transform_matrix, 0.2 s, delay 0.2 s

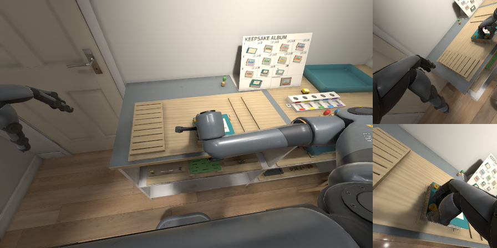R 453 -113 74, 0 1 -100, 97 -23 -1, 31, tips 17 22 123, 26 69 124, 6 70 125, -13 40 65. L 372 294 307, 0 1 -100, -94 34 0, 96, tips 17 13 122, 29 -106 123, 6 -107 125, -18 -107 121. Base. Head -8 52. Camera 124 -10 570, 61 -9 -79, -14 -99 0
right matrix: 0.232 0.973 -0.005 0.453 0.973 -0.232 0.008 -0.113 0.006 -0.006 -1.000 0.074; gripper: 0.031; thumb: 0.017 0.022 0.123; index: 0.026 0.069 0.124; middle: 0.006 0.070 0.125; ring: -0.013 0.040 0.065
left matrix: -0.344 -0.939 0.000 0.372 -0.939 0.344 0.005 0.294 -0.005 0.002 -1.000 0.307; gripper: 0.096; thumb: 0.017 0.013 0.122; index: 0.029 -0.106 0.123; middle: 0.006 -0.107 0.125; ring: -0.018 -0.107 0.121
base: 0.000 0.000 0.000
head: -0.139 0.906

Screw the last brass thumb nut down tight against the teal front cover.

right matrix: -0.174 0.985 -0.008 0.454 0.985 0.174 0.010 -0.113 0.011 -0.006 -1.000 0.076; gripper: 0.029; thumb: 0.017 0.024 0.123; index: 0.025 0.069 0.124; middle: 0.006 0.069 0.125; ring: -0.013 0.041 0.066
left matrix: -0.344 -0.939 0.000 0.373 -0.939 0.344 0.006 0.294 -0.005 0.002 -1.000 0.307
